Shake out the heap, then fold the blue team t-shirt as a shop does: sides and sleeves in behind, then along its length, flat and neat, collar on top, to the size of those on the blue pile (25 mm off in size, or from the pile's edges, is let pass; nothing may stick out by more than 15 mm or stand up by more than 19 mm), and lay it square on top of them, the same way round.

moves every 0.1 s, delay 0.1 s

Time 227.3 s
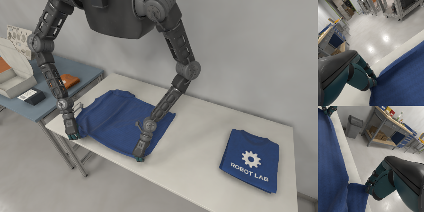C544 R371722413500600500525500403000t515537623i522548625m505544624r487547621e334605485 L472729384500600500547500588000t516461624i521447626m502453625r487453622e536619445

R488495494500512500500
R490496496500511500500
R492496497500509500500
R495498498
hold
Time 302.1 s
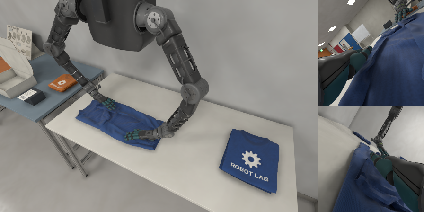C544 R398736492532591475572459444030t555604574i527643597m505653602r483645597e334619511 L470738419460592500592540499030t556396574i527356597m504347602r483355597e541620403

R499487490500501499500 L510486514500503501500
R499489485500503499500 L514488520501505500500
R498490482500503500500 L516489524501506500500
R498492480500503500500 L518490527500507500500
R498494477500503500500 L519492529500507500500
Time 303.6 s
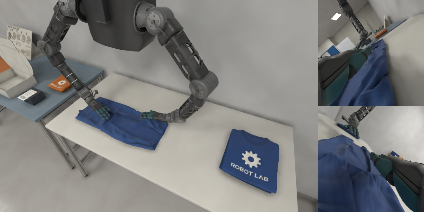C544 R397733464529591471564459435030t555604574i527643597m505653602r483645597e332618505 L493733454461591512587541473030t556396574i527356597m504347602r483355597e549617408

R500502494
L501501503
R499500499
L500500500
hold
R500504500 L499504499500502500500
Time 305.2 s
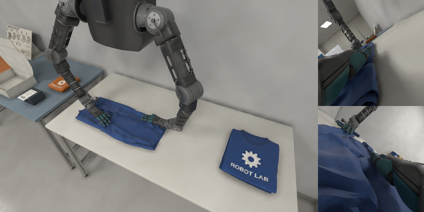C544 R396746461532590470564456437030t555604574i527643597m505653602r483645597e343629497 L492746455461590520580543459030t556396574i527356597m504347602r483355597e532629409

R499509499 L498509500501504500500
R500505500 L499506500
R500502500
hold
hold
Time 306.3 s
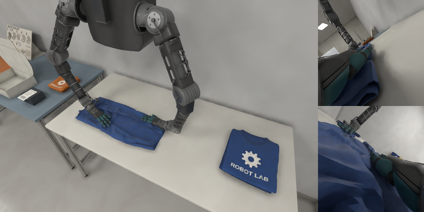C544 R396744460532590470565456438030t555604574i527643597m505653602r483645597e341627497 L491745455462590522578544456030t556396574i527356597m504347602r483355597e532627406

R502485503 L497485498500499501500t501500500
R505486506500498500500 L492486495500498501500t501500500
R509487509500497500500 L487487493500496500500
R511488511500497500500 L482488490500495500500t501500500
R514493515500496499500 L478492488500493500500t499500500
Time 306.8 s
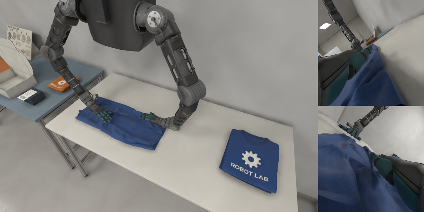C544 R400737464532590471567456440030t555604574i527643597m505653602r483645597e336622500 L486738452461590520580544460030t557396574i527356597m504347602r483355597e536622401

R517497517500495499500 L474497486500492500500t500500501
R520499519500495500500 L470499484500491500500
R521499520500494500500 L467499482500491500500
R522500522500494500500 L467499482500490500500t499500500
R523500521500494500500e507505507 L466500482500490501500e496505505
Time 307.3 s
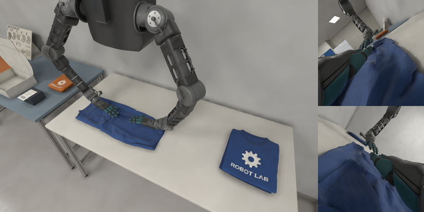C544 R410736474535590474573456447030t555604574i527643597m505653602r483645597e337624502 L470737443459590513586543473030t556397575i527356597m504347602r483355597e534623401

R523500522500494500500 L466500483500490501500
R522500521500494500500 L467500484500491500500
R520500518500494500500 L468499484500491500500
R518500517500495500500 L471499485500492500500
R515500515500496500500 L476500489500493500500
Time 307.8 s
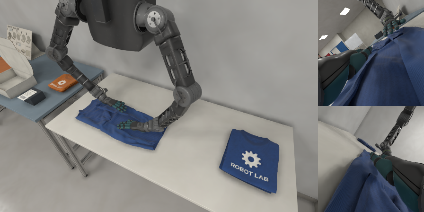C544 R420736484538590478577456454030t555604574i527643597m505653602r483645597e340626504 L454737434457590507589544487030t555396575i527356597m504347602r483355597e532625403

R513502512500497499500 L480502490500494500500
R510506508500498499500 L485506493500496500500
R506509506500498500500 L490510495499497500500
R503512503 L495512498
R501514501 L499513499
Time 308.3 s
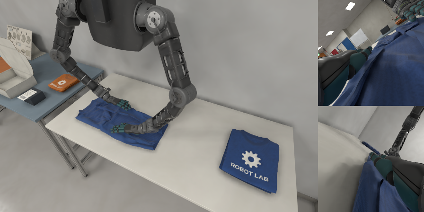C544 R426740490539590479579456458030t555604574i527643597m505653602r483645597e345629504 L445740430456590503590544494030t555396575i527356597m504347602r483355597e526629406

R501515500 L500515500
R501515500 L500516500
R500515500 L500516501
R500515500 L500515500
L500509500
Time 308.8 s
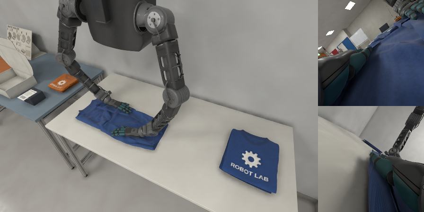C544 R426747490539590479579456458030t555604574i527643597m505653602r483645597e352633502 L445748430456590503590544494030t555396575i527356597m504347602r483355597e520633409

L500502500
R499494500 L501494500
R500488500 L501487499
R500484499 L500484499
R499484499 L500484501
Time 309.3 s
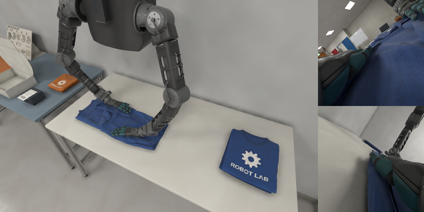C544 R426744490539590479579456458030t555604574i527643597m505653602r483645597e350632502 L446745430457590502590544494030t555396575i527356597m504347602r483355597e522632407

R496485499 L502485503501501500500
R495486498e485491507 L504486505500503500500
R492487496500501500500e486490506 L507487509500504501500
R489489496e487490503 L510489513500505501500
R485493494500502500500 L512493517500506500500
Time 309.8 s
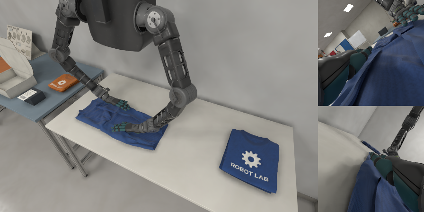C544 R422737488538590479579456457030t555604574i527643597m505653602r483645597e342627505 L448738434456590505589544489030t555396575i527356597m504347602r483355597e528627404

R483497492 L513497519500507500500
R481499491500502500500 L515499522500508500500
R480500491500502500500 L516500523500509500500e504499501
R479501491500503500500 L517500524500509500500
R479500491 L517501525501509500500
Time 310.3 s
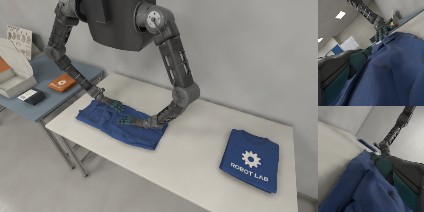C544 R412736483538590478577456454030t555604574i527643597m505653602r483645597e337624503 L456737446458590511587544476030t555396575i527356597m504347602r483355597e531626404

R479500491500502500500 L516500524501509500500
R479500490500502500500 L515500523500509500500
R481500491500502500500 L514500522500508500500
R483501493500502500500 L513501520500507500500
R485501494500502500500 L510501517500506500500
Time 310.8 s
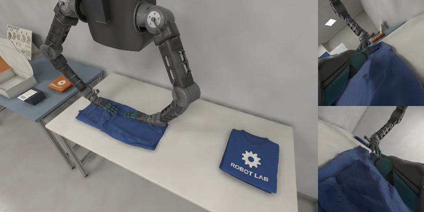C544 R403736479537590476576456452030t555604574i527643597m505653602r483645597e335621502 L464737457459590517582544465030t555396575i527356597m504347602r483355597e530627404

R489502495 L509502515500506499500
R492505496500501500500 L506506510500504499500
R495509496 L504510506500502500500
R497513498 L502512504
R499514500 L501514502500501500500
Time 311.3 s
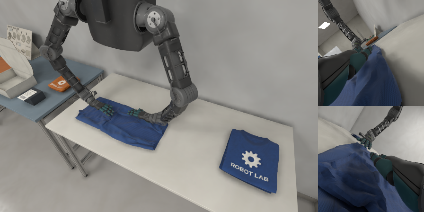C544 R398740476537590476575456450030t555604574i527643597m505653602r483645597e336623500 L467741463461590520580544458030t555396575i527356597m504347602r483355597e527629406

R501514500 L500515500
R500515500 L500515500
R500516500 L500515501
R501515500 L500515501
R501509500 L500510500
